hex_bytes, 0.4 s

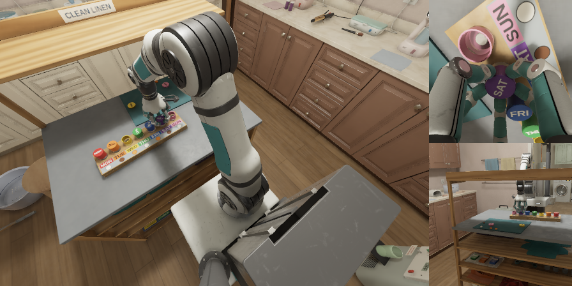R -266 606 515, -2 100 3, -72 0 -70, 36, tips 0 -24 146, 23 -7 146, 16 21 146, -17 22 145, -25 -8 145. Base. Camera 677, 0 85 52, 100 0 0

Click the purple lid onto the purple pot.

7E5808768800800800C4680075A8408F37B587889F8B68697718CD86671F7B586B800800800
